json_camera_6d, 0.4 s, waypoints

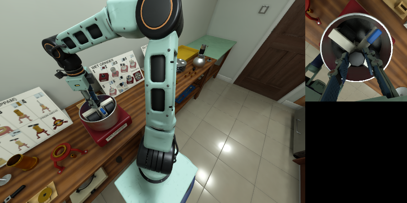R -317 1 554, -2 67 75, -22 -73 65, 38. Base. Camera 672, 0 -66 -75
{"arm": {"position": [-0.317, 0.001, 0.554], "rotation": [-0.976, 0.148, -0.159, -0.216, -0.732, 0.646], "gripper": 0.038}, "base": [0.000, 0.000, 0.000]}

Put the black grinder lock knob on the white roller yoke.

{"arm": {"position": [-0.308, 0.004, 0.555], "rotation": [-0.853, -0.381, 0.356, 0.521, -0.639, 0.566], "gripper": 0.026}, "base": [0.000, 0.000, 0.000]}
